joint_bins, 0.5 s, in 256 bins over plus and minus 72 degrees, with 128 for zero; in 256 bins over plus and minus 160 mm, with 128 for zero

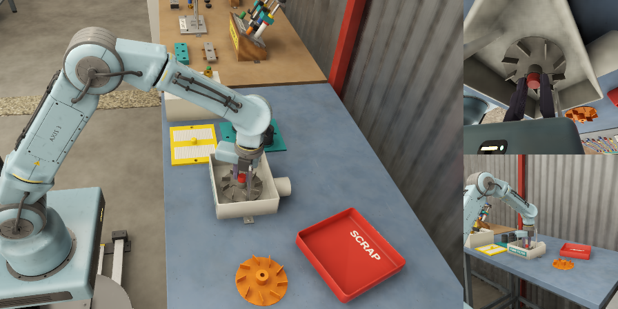R joints -12 31 -12 92 -11 68 94, 590 38 52, 0 1 -100, 91 -41 0, 21. Torso joints 394. Base. Camera 437 -581 715, 13 72 -68, 99 -15 3

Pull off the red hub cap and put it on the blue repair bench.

128 126 128 126 126 133 127 0 128 128 128 128
